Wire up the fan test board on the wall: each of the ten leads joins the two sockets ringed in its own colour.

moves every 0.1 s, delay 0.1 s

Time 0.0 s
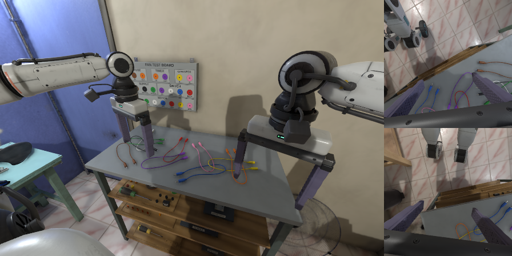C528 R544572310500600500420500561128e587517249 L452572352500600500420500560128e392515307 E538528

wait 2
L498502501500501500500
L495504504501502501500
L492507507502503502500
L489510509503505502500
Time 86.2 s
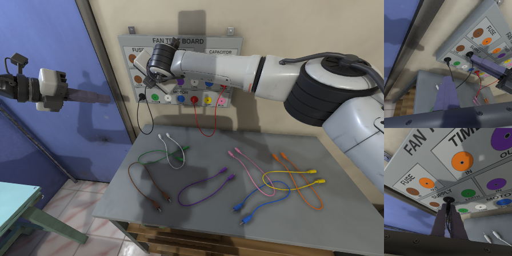C540 R456553391459549577570571493011e549522301 L423560367559549564570429491000e368549253 E500540

R502500512
R503500513
R503500511
R502500509
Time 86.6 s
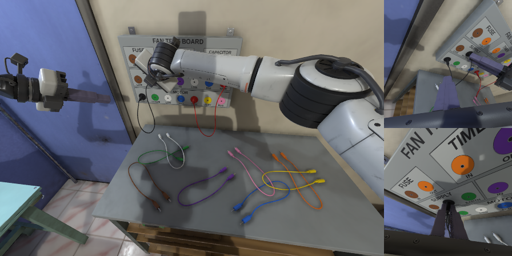C540 R456553392459549577570571492011e547522301 L423560367559549564570429490000e368549254 E500540

R502500504
R501500498501501500500
R501500497
R501500497500500500500
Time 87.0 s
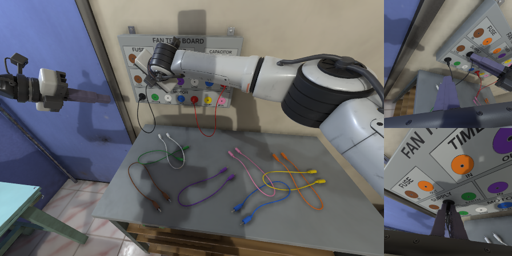C540 R456553391459548578570571493011e549522301 L423561367559549564570429491000e369549253 E500540

hold
hold
R501500498499500500515
hold
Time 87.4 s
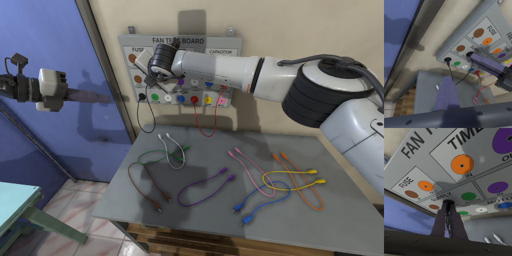C540 R456553392459548577570571493011e549522301 L423561367559549564570429491000e369549253 E500540

hold
hold
hold
hold
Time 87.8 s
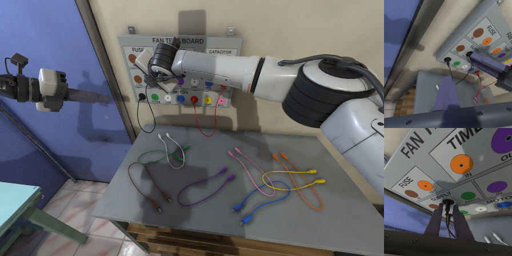C540 R457553391459549577570571493026e549522301 L423561367559549564570429491000e368549253 E500540

R501498497 L500501500498500500540
R504495491 L501501498496499499540
R507491483e515487499 L502502495493497498540
R510486475 L503503493489495497540
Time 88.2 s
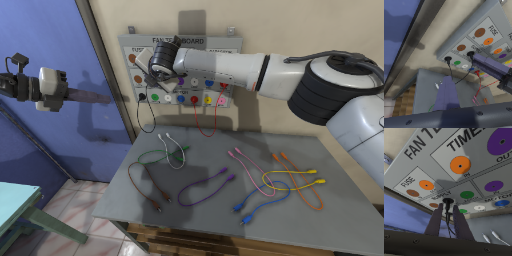C540 R458551387459549577570571493026e553519301 L424561365559552562569427497000e369549254 E500540

R514483467 L504504491485493496540
R516482458499500499500 L506506488482492495532
R521487461497496494505 L506506487479492494500e503492509
R527498474493491487500 L506505486477491494500
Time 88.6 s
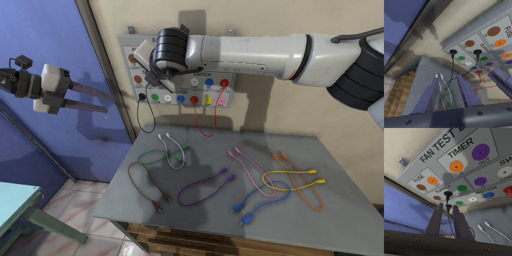C540 R466544371459551576573568493026e566511299 L426564361557563553561425524049e370546257 E500540

R530512489491486482500 L507506485476490494500
R527525500491482480500 L508507484476490493500
R522535506494481480500 L507506484476490493500
R517543506498481481500 L507505485476490493500
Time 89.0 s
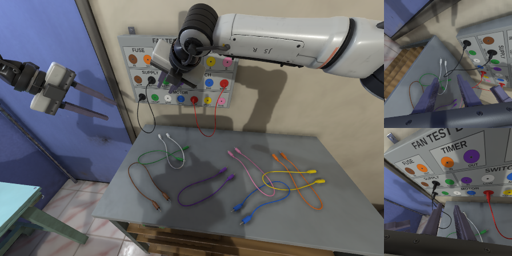C540 R478554370460570559589545507031e572512298 L429566354557574536548434559049e372544262 E500540

R511548504501482483500 L508505484476490493500
R505551501504484485500e497516505 L509505484476490493500
R500554498507485486500e497515504 L508504484476490493500
R496554496509486488500 L508505484476490493500
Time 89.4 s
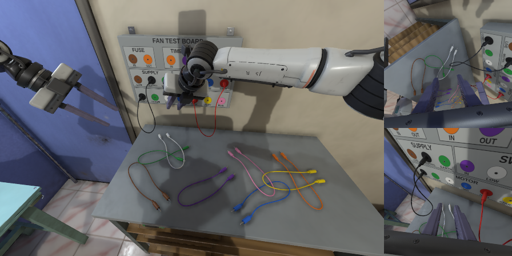C540 R480577370464576554592521532031e572520300 L433568347561577517530457585049e375544267 E500540

R493553497511489491500 L508504485477491494500
R490553498511491492500 L507503486479491494500
R488548503509493494500 L507502487481492494500
R488539511506495496500 L506502489484494495500
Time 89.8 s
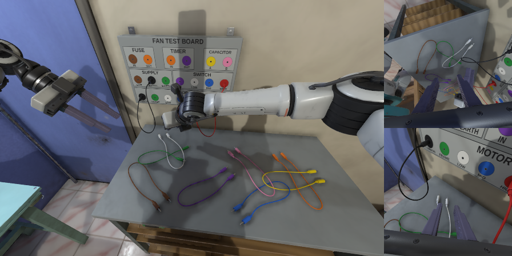C540 R476600370465572560588503547031e567530303 L436570340567574501514485598049e377544270 E500540

R490529514504497498500e482517502 L505501492487495497500
R493519513 L503501494491496498500
R496510509 L502500497495498498500
hold
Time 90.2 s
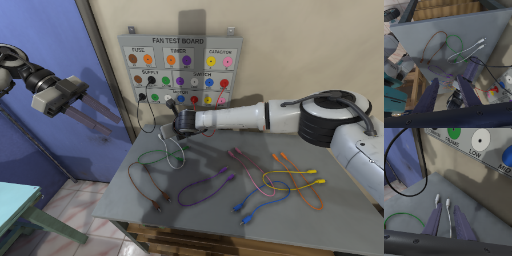C540 R473609375465571561587500550031e561536303 L438570338570571495508499600049e377545271 E500540

hold
R500499500
hold
R498503503
R496510507
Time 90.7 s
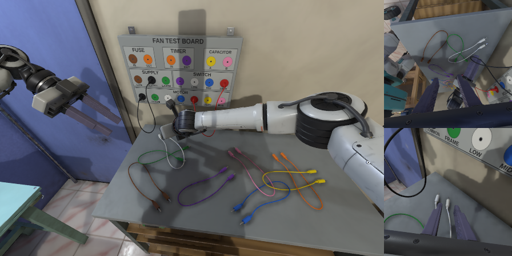C540 R473609376465571561587500550031e560537303 L438570338571571495508500600049e378545271 E500540

R494518512
R493523516
R492523516
R493519513
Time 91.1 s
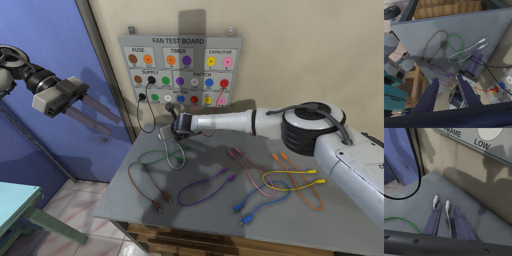C540 R470617381465571561587500550031e552545302 L438570338571571495508500600049e378545271 E500540

R495512508
hold
hold
R500502501500500500469
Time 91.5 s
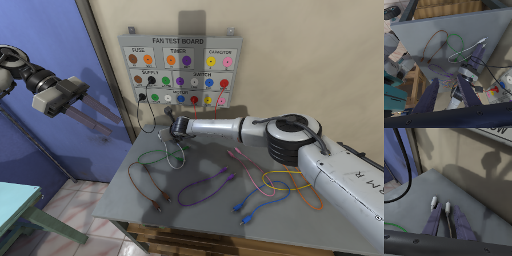C540 R468621384465571561587500550031e549547302 L438570338571571495508500600049e377545271 E500540

hold
hold
hold
R500502501
hold
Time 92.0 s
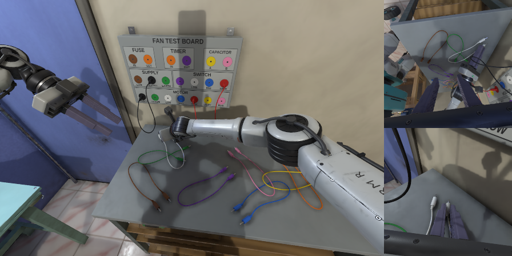C540 R468621384465571561587500550011e549547302 L438570338571571495508500600049e377545271 E500540

hold
hold
hold
R499498493
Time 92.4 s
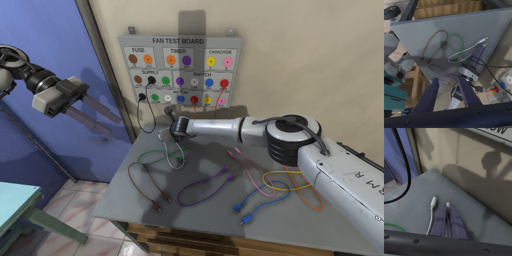C540 R468621384465571561587500550010e549547302 L438570338571571495508500600049e378545271 E500540

R498493485
R497484476 L500500499
R496476468500499501500
R496464466499499503500e521472503
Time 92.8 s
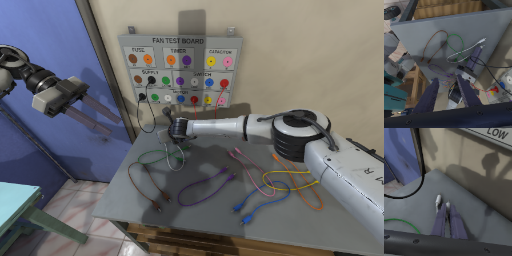C540 R467617376464570562587500550010e555542303 L438570338571571494508500600049e377545271 E500540

R496453468497498505500e522466501
R496445475496497508500e525469499
R497441482496497510500e526473497
R497438486496496511500e526474495
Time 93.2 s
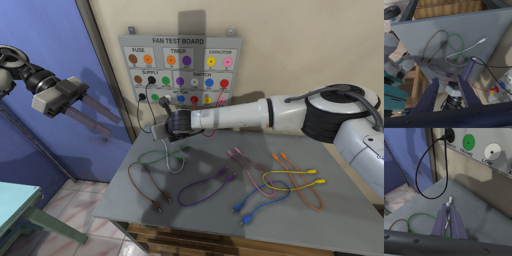C540 R466595364456569558585510552010e566528303 L438570338571571495508500600049e377545271 E500540

R497437487497495512500e526475493
R498437487497495512500e525479492
R498438487497495513500e523483492
R499438486498495514500
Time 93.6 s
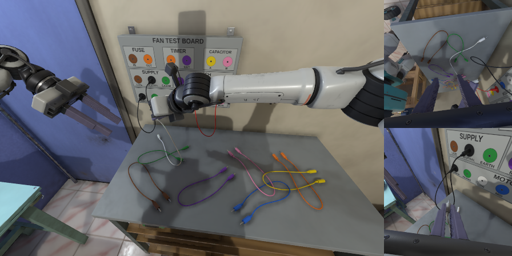C540 R465567358440562551578528557010e577519299 L438570338571571495508500600049e377545271 E500540

R500438485499495514500
R501440485500495515500
R502442485501494515500
R504448485501494514500e521499491
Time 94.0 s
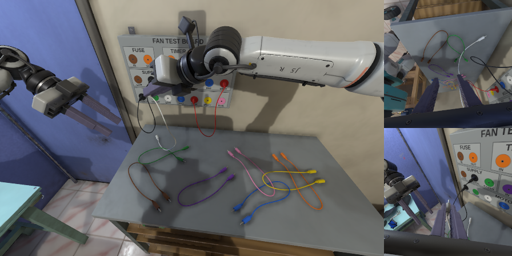C540 R465541351425548545565544562010e588517295 L438570338571571495508500600049e377545271 E500540

R505455486501495513500e518500492
R504464490501497510500e512502495
R502473494501498506500e506499497
R501478496501498503500
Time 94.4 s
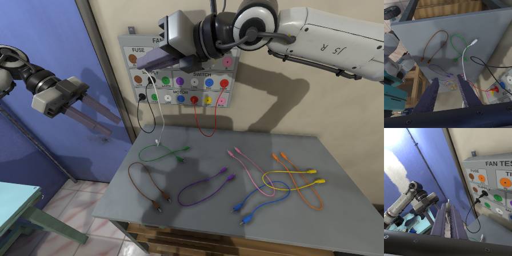C540 R467522346415533541553553567010e593516293 L438570338571571495508500600049e377545271 E500540

R501480498501499502500
R501481499
R500481499500500501500
R500481500
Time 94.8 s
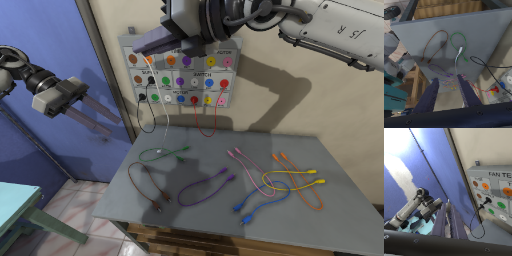C540 R467513345414531540550554568010e593514292 L438570338571571495508500600049e377545271 E500540

R500480500
R500475500
R500467500
R500457500
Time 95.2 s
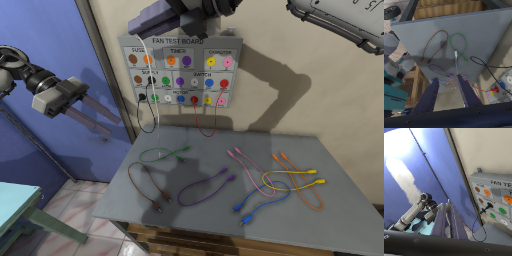C540 R468503345414530540550554568010e590510292 L438570338571571495508500600049e377545271 E500540

R500449500
R500450500
R500457500
R500468500
